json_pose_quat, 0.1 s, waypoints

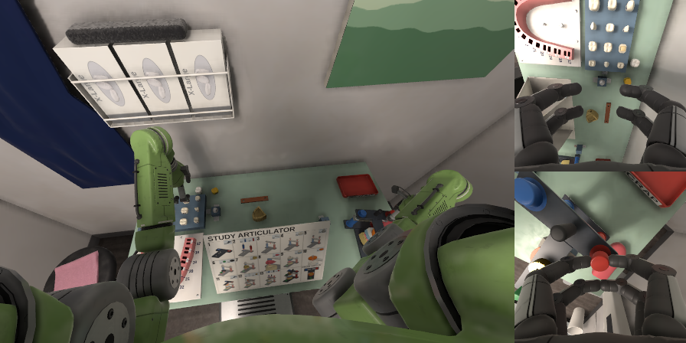R 306 -588 953, 0 0 -100, 57 -82 0, 18, tips 18 -17 130, 18 17 130, -18 6 126, -18 -7 126. L 463 218 1066, 0 0 -100, 100 4 0, 49, tips 18 32 130, 18 -32 131, -18 -32 130, -18 32 131. Base. Head -7 56. Camera 103 -10 1675, 56 -7 -83, -12 -99 0
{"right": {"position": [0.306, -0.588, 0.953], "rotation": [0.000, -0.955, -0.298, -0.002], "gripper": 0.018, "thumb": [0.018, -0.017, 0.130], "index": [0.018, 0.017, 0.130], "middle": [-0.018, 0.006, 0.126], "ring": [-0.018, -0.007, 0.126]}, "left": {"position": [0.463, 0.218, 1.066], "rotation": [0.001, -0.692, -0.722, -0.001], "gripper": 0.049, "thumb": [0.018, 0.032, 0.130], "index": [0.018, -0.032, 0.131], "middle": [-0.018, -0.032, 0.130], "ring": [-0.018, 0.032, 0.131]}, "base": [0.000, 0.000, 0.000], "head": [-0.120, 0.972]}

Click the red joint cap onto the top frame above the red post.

{"right": {"position": [0.306, -0.588, 0.949], "gripper": 0.005, "thumb": [0.018, -0.010, 0.125], "index": [0.018, 0.006, 0.125], "middle": [-0.018, 0.005, 0.124], "ring": [-0.018, -0.005, 0.124]}, "left": {"position": [0.464, 0.219, 1.066], "rotation": [0.001, -0.692, -0.722, 0.001], "gripper": 0.048, "ring": [-0.018, 0.032, 0.130]}, "head": [-0.112, 0.971]}
